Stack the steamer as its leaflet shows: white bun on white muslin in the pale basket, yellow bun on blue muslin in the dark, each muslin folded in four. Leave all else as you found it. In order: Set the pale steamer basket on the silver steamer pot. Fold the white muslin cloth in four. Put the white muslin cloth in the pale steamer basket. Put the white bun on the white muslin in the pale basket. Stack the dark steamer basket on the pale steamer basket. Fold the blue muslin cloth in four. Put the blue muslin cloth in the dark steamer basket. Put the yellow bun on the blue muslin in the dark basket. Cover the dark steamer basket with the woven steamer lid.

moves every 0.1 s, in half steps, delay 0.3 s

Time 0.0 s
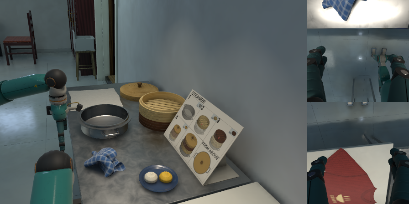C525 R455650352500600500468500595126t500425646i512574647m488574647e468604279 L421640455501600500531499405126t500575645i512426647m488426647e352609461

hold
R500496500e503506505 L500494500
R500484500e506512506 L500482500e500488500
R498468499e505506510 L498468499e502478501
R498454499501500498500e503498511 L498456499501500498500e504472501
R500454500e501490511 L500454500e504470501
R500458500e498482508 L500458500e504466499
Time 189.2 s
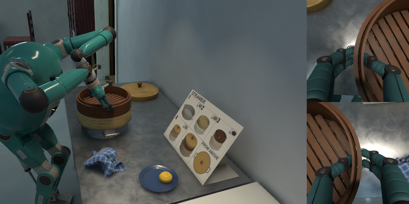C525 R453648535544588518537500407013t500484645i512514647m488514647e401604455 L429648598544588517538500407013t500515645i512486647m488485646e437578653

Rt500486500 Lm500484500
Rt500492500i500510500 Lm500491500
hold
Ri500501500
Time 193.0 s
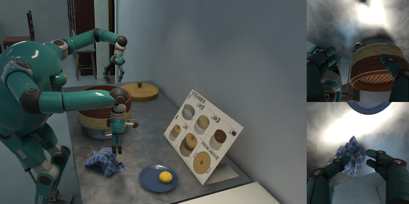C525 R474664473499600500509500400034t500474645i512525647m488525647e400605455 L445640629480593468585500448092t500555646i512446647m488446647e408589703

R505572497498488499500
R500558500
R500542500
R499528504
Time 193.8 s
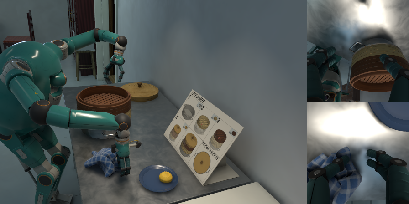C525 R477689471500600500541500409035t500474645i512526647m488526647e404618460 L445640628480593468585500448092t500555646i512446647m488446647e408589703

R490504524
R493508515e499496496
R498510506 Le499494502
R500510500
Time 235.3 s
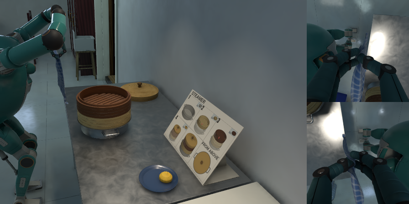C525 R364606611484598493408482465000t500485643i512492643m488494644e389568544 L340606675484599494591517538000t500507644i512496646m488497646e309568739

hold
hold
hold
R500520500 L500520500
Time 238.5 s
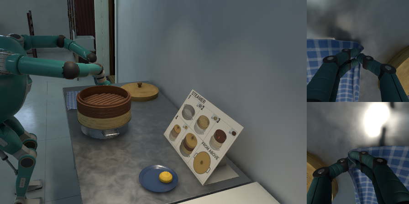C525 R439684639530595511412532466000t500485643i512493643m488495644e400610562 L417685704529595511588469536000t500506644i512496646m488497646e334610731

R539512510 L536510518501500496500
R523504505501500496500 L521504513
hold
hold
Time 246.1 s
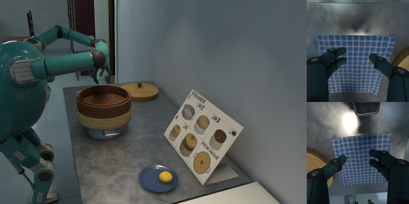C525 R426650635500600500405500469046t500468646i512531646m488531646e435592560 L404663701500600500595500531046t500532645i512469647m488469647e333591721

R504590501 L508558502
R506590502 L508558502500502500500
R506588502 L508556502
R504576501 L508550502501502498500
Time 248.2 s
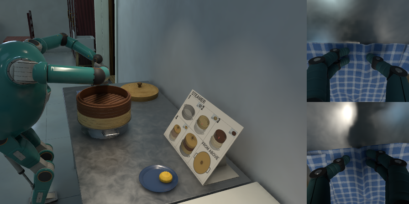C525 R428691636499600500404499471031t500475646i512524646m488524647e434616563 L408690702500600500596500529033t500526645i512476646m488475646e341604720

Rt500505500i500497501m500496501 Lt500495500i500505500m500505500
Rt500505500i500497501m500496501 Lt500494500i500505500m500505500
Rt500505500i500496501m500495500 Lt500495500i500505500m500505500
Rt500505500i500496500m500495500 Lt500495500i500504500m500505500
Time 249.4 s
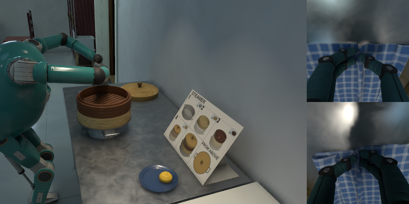C525 R428691636500600501404500471002t500490646i512510646m488508647e434616563 L408690702501600500596499529003t500510645i512490646m488490647e341604720

Rt500504498i500498499m500497499 Li500506500m500506500
Rt500515493i500490496m500490495 Li500505500m500506500
Rt500525487i500484492m500483491 Lt500494498i500504498m500504498
Rt500531482i500478489m500478488 Lt500483492i500511494m500511494
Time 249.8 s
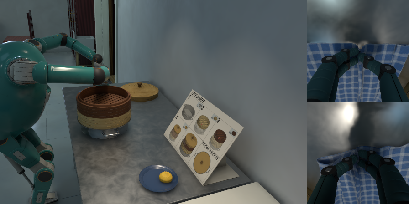C525 R428690636500600501404500471000t500491647i512508647m488505648e434616563 L408690702501600500596499529000t500509645i512494647m488494647e341604720

Rt500529482 Lt500474485i500518489m500518489
Ri500480489 Lt500474484i500519489m500520489
Rt500527483 Lm500519489
Rm500479488 Lt500477486
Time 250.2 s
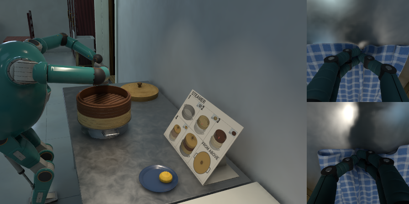C525 R428691636500600501404500471000t500493646i512506646m488504647e434616563 L408690702501600500596499529000t500508645i512498646m488498646e341604720

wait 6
R499506497i500481490 L497504503m500517490
R499504497t500515490i500491494m500490493 L497502503t500488493i500508495m500507495
R499502497t500493498i500510499m500510499 L497500503t500509500i500488500m500486500
R499500497t500477500i500521500m500520500 L497498501t500524502i500480501m500477501
R501496498t500474501i500525501m500524501 L499496502t500527502i500472501m500476501
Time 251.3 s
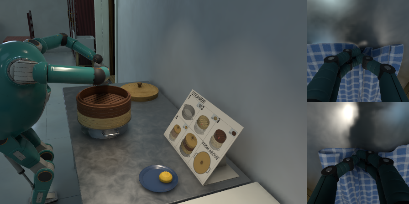C525 R428691636500600501404500471000t500494645i512505646m488504647e434616563 L408690702501600500596499529000t500505644i512498646m488500645e341604720

R500490500i500518501m500520501 L500492500i500480501m500479501
R500480500t500492500m500510500 L500480500t500507500m500489500e503484499
R500466500t500499500i500502500m500504500 L500466500
R500450500 L500450500i500499500m500498500
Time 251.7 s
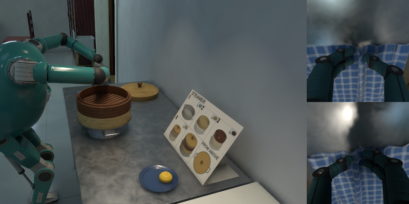C525 R428690636500600500404500471027t500476645i512522646m488520646e434616562 L408690703500600500596500529026t500524645i512481646m488481646e340603720

R500440500 L500440500
R498444499 L500444500
R500456500 L500456500
R500476500 L500476500
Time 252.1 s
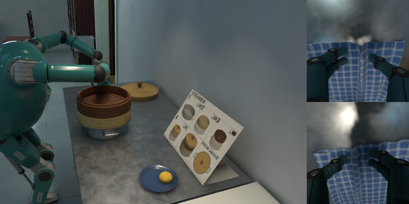C525 R428683636500600500404500471044t500469645i512530646m488530646e435611562 L408682703500600500596500529044t500531645i512470646m488470646e339599720

R500492500
hold
hold
hold
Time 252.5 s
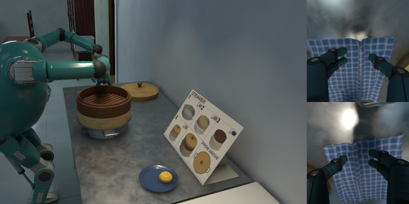C525 R428673635500600500404500471044t500469645i512530646m488530646e436606561 L408672703500600500596500529044t500531645i512470646m488470646e337595720

hold
R498502499
R497502501
hold
R500502500
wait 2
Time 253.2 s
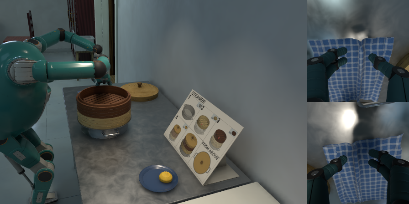C525 R428673636500600500404500471044t500469645i512530646m488530646e436606561 L408672703500600500596500529044t500531645i512470646m488470646e337595720

R499516502500498500500 L499516497
R501532503 L497532497500498500500
R503550505500498500500 L497550495500496500500
R503558505500496500500 L497558495500496500500
R501558504500496500500 L495556496
R503548503 L497548497500498500500
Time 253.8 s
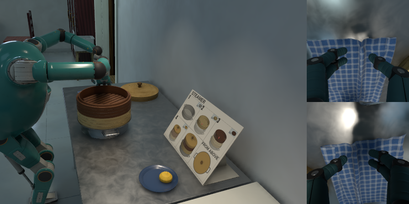C525 R428677636500600500405500470044t500469645i512530646m488530646e435608562 L407676702500600500595500530044t500531645i512470646m488470646e338597720

R501536503 L499536497
R500524500501498498500 L498526499
R500512500 L500512500
R501510498500500500500i500500501
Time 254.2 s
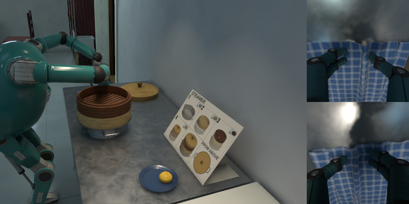C525 R428689637499600500405499468044t500469645i512530646m488530646e434615564 L407688701500600500595500532044t500531645i512470646m488470646e340602720

Rm500501501 Lm500500501
Li500500501
Rt500504500i500497501m500497501 Lt500497501i500503501m500503501
Ri500496501m500496501 Lt500496500i500504500m500504500
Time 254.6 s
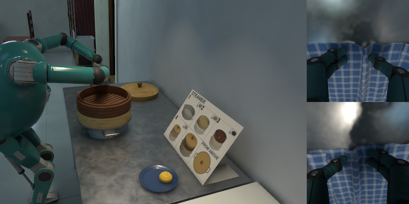C525 R428691637500600500405500467043t500469645i512529646m488529646e433616564 L407690701500600501595500532044t500531645i512470646m488470646e340604720

R502510501t500504500m500496500 Lt500495500i500504500m500505500
Rt500504500i500496500m500495500 Lt500495500i500505500m500505500
Rt500504500i500496500m500496500 Lt500496500
Rt500504500i500496500m500496500 Lt500496500i500504500m500504500
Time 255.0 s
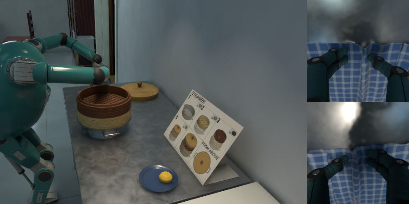C525 R428691637499600500405499467037t500472645i512527646m488527646e433616564 L407690701500600500595500532039t500528645i512473646m488473646e340604720

R501510498t500504501i500497501m500496501 Lt500496500i500504500m500504500
Rt500504501i500497501m500496501 Lt500496501i500504501m500504501
Rt500504501i500497501m500496501 Lt500496501m500504501
Rt500505500i500496500m500495500 Lt500496501i500504501m500504501
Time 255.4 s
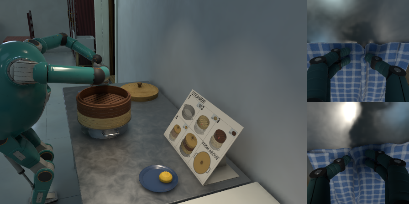C525 R428691637500600500405500467028t500477645i512522646m488522646e433616564 L407690701500600501595500532029t500523645i512477646m488477646e340604720

Rt500505500i500496500m500495500 Lt500495500i500505500m500505500
Rt500505500i500496500m500495500 Lt500495500i500505500m500505500
Rt500505500i500496500m500496500 L498510499t500495500i500505500m500505500
Rt500504500m500496500 Lt500495500i500504500m500504500
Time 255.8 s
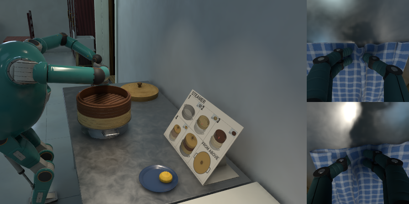C525 R428691637500600501405500467018t500482645i512518646m488517646e434616564 L407690701500600501595500532019t500518646i512482647m488482647e340603720

Rt500504501i500497501m500496501 Lt500496500i500504500m500504500
Rt500503501i500497501 Lt500496500i500504500m500504500
Rt500503501i500497501m500496501 Lt500496501i500504501m500504501
Rt500504500i500496500m500495500 Lm500504500
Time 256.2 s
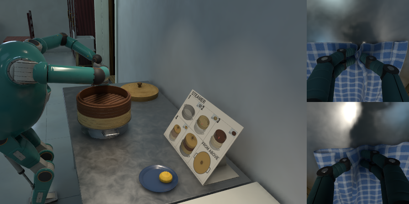C525 R429691637500600501405501467007t500489645i512513646m488511646e434616564 L407690701500600501595499532007t500512645i512488646m488488646e340604720

Rt500505500i500496500m500495500 Lt500501500i500505500m500505500
Rt500500499i500495500m500495500 Li500506499m500506499
Ri500495500m500499500 Li500507499m500507499
Ri500494500 Lm500501500
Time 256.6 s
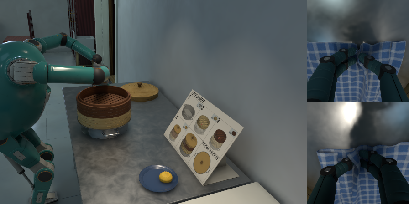C525 R428690637500600501405501467000t500492646i512510646m488507647e434616564 L407690701500600501595499532003t500510646i512490647m488490647e340603720

Rt500501500i500495500 Li500506500
Rt500500501i500495500 Li500504499m500502499
Rt500503499i500498499m500497499 Lt500492497i500505498m500507498
Rt500509496i500494497m500492497 Lt500486494i500509495m500511495
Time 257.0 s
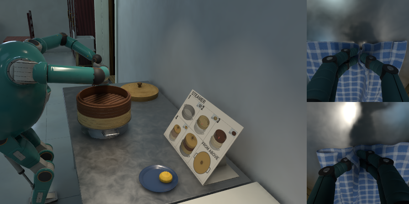C525 R428691637500600501405500467000t500490645i512505646m488506647e434616564 L407690701500600501595500532002t500513646i512494647m488492647e340603720

Rt500515492i500489494m500487494 Lt500482492i500512494m500514494
Rt500516492i500488494m500487494 Li500512494
hold
hold
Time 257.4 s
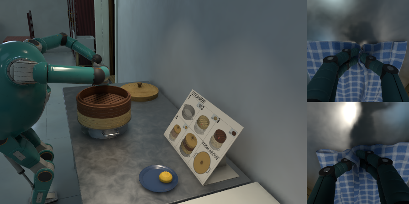C525 R428691637500600500405500467000t500491645i512504646m488505646e434616564 L407690701500600501595500532001t500512646i512496646m488493647e340603720

hold
hold
R500510500
L498510499
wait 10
R502488501 L501490498
R506464500 L505466497e498478499
R511432499 L511434499e496464499
R510412495 L511414499
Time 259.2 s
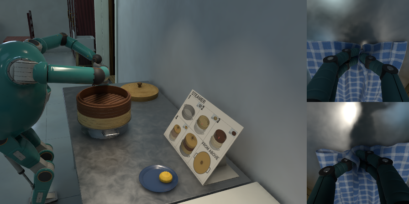C525 R428691637500600500405500467000t500491645i512504646m488504646e433616564 L407690701500600501595499532000t500512646i512496646m488493647e340603720

R512402495 L513404500
R516400495499504502500 L523402499500502500500
R524408491499508502500 L543412497500508500500
R531420487500514500500 L563424495499514502500
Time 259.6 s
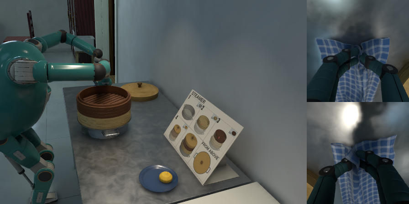C525 R430677637500600500405500467000t500491645i512504646m488504646e435609563 L409677700500600500595500532000t500511645i512496646m488494646e340597720

R538440485500520500500 L582442492499520502500
R541458482500522500500 L595460492500522500500
R541472482500522500500 L595472492500522500500
R536476484500522500500 L586478494502522501500
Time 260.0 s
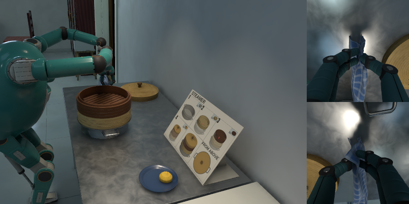C525 R435657635500600500404500473000t500491645i512504646m488504646e436598560 L417657700500600500596500526000t500511645i512496647m488494646e345592718

R528482486500518500500 L566484496503516499500
R518490491500512500500 L545490497501510498500
R509496497 L521496498501506498500m500512494
L506500500
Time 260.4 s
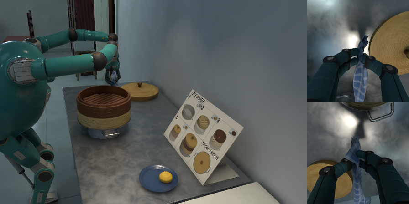C525 R444649631500600500400500490000t500491645i512504646m488504646e437594556 L437649698499600500600501510000t500511645i512495647m488495646e364593708

hold
hold
hold
hold
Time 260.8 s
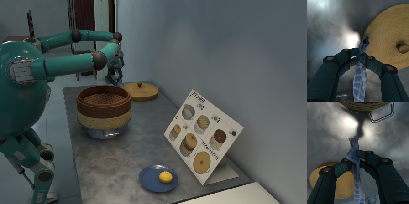C525 R447647630500600500400500495000t500491645i512504646m488504646e437593555 L444648697500600500600500504000t500511645i512495647m488495646e369593704

hold
hold
hold
hold
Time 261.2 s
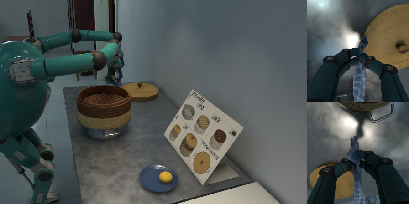C525 R447648630500600500400500495000t500491645i512504646m488504646e437593555 L444648697500600500600500504000t500511645i512495647m488495646e369593704

hold
hold
hold
hold
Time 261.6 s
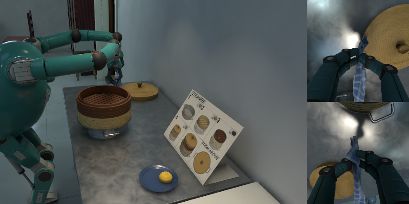C525 R447648630500600500400500495000t500491645i512504646m488504646e437593555 L444648698500600500600500505000t500511645i512495647m488495646e369593704

hold
hold
R484512499501500498500 L485512500501500498500e483496514
R465526497499500496500e502502492 L467524498499500496500e461498530
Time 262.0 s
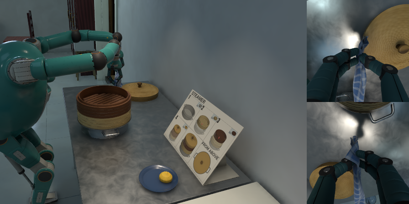C525 R447648630500600500400500495000t500491645i512504646m488504646e437593555 L444648698500600500600500505000t500511645i512495647m488495646e369593704

R448538498501500492500 L446536498501500492500
R435542500501500490500 L434544498501500490500
R427554498499500489500 L425554497499500489500
R425554497499500489500 L425554497499500489500
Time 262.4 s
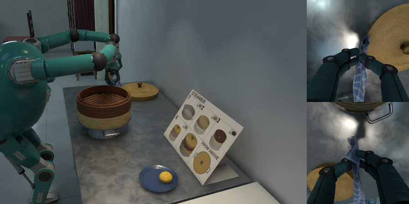C525 R442651630503600500400503495000t500491645i512504646m488504646e437594555 L439651697503600500600497505000t500511645i512495647m488495646e365593707

R425554497501500490500 L423554497499500489500
R425554497501500490500 L424552495499500489500
R423554497501500490500 L424554495499500489500
R423556497499500489500 L423554497499502489500
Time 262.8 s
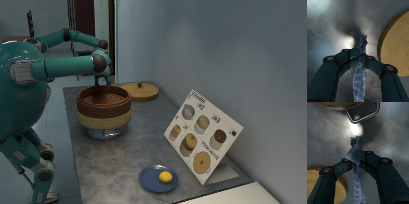C525 R426663629511599501401511495000t500491645i512504646m488504646e437597556 L423663697511599501599489505000t500511645i512495647m488495646e348595717

R425556497499500489500 L423554497499502489500
R425554499501500490500 L426554495499500489500
R427552498501500490500 L430552497499500489500
R434548496501500490500 L434546496499500489500
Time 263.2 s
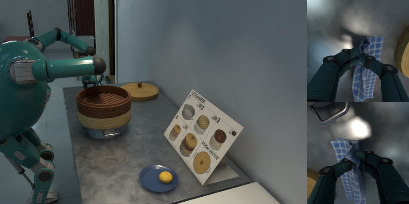C525 R409675628520598501402520495000t500491645i512504646m488504646e435602563 L406675696520598501598480504000t500511645i512495647m488495646e330595722

R451536497501500492500e474520542 L449534496
R466524500499500496500 L465524497499500496500
R483512501 L484514499
R494504498500500500500
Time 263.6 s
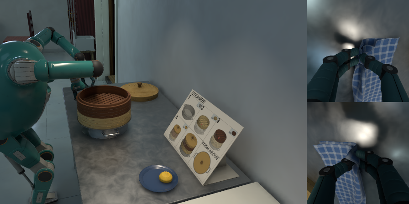C525 R396685628527596502404527496000t500491645i512504646m488503646e430609573 L393685695527596501596473504000t500511645i512495647m488495646e316595723

L500500500
hold
hold
hold
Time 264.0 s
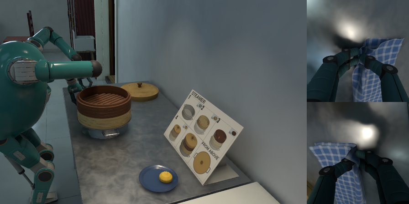C525 R391688627529596502404529496000t500491645i512504646m488503646e427611577 L388688695529596501596471504000t500511645i512495647m488495646e313594723

hold
L502498501
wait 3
Rt500514493i500489495m500490495 Lt500485493i500512494m500511495
Rt500505497i500499498m500500498 Lt500494496i500502497m500501498
Rt500490500i500514501m500514501 Lt500508499i500487499m500487500
Rt500482501i500521501m500521501 Lt500516500i500480500m500480500
Rt500481501i500522501m500522501 Lt500518502i500479501m500480501
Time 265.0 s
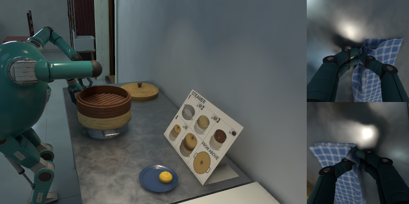C525 R391688627529596502404529496000t500491645i512504646m488504646e427611577 L388688695529596501596471504000t500511645i512495647m488495646e313594723

Ri500513500m500513500 Lt500511501i500487501m500488501
Rt500496500 Li500495500m500495500
hold
hold
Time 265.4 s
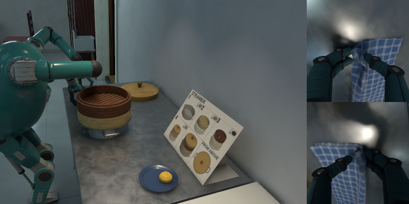C525 R391688627529596502404529496027t500477646i512521647m488521647e427611577 L388688695529596501596471504028t500523645i512479646m488478646e313594723

hold
R497500501499500510500t500497500i500503500m500503500 L496500501501500511500t500502500i500497500m500497500
R494500500500500521500 L493500502500500521500e525500500
R494498500500500527500i500502500m500502500 L494498500500500527500t500502500
R489498501499500529500 L490498499499500529500
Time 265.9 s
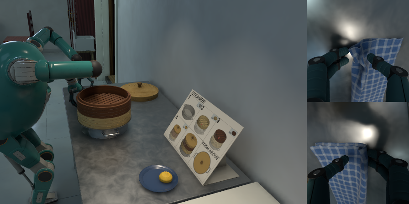C525 R391688627528596501404528495037t500472645i512527647m488527646e427611577 L388688695528596501596472504037t500528645i512474647m488473646e313594723

R475502498498500525500 L475502498498500525500
R465500499499500516500 L465500499498500518500
R456502499500500513500 L456500499500500513500
R454500498501500511500 L454500498499500510500
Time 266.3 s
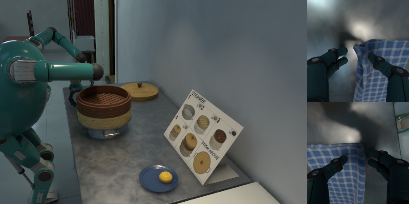C525 R388688627508600501400508496042t500470645i512529647m488529646e430613571 L385688695508600501600492505042t500530645i512471647m488471647e320595723

R459488497499500508500 L459490497499500508500
R467472498499498504500 L465474497
R488448505500494500500 L480448496500494500500
R513432512501486496500 L493430489501484496500
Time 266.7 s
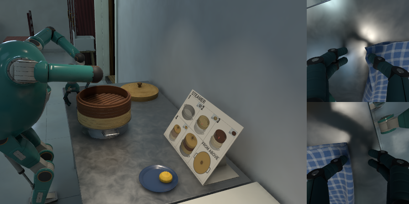C525 R378688627499600500400499496042t500470645i512529647m488529646e429616572 L376688695499600500600501505042t500530645i512471647m488471647e317594723

R549440524501468496500 L499438477501468496500
R576456539499452497500 L501456465500452500500
R589466545498444499500 L503466459500442500500
R588468547500440500500 L501470456500440500500
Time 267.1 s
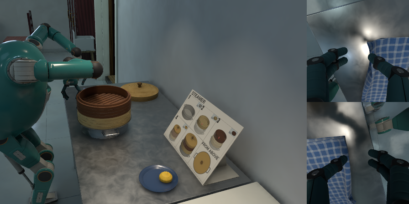C525 R378676629500600501401500486042t500470645i512529647m488529646e429611574 L372676693500600501599500513042t500530645i512471647m488471647e310588721

R586470548500436500500 L504472455498438499500
R581470549501434498500 L510472455498436499500
R566474550501432498500 L519476454499434502500e548500500
R549480551501432498500 L530480451499432502500e565504500
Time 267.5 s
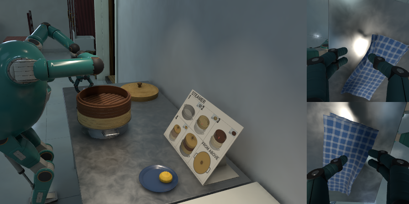C525 R397668639499600500416499446042t500470645i512529647m488529646e431604572 L372668683500600501584499554042t500530645i512471647m488471647e311587721

R534484553501432498500 L539484449500432500500
R523484553503432499500 L545486451500432500500
R518490550500438500500 L544490453500438500500
R516490543500446500500 L538490460500446500500
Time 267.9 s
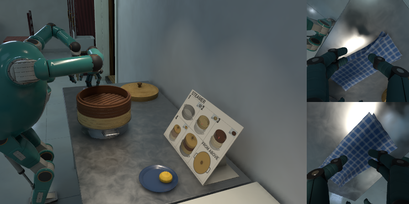C525 R411663650500600500453500412042t500470645i512529647m488529646e428602576 L377663673500600500547500588042t500530645i512471647m488471647e321588721

R511492531503458499500 L528492471500458500500
R508494521503472499500 L519496479500472500500
R503498511501486498500 L510498488501486498500
hold
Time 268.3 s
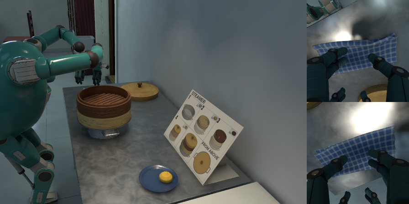C525 R414661660499600500495499400042t500470645i512529647m488529646e421601585 L386660663499600500505500600042t500530645i512471647m488471647e337590720

L500500500498500499500
hold
L500500500500500500500
hold
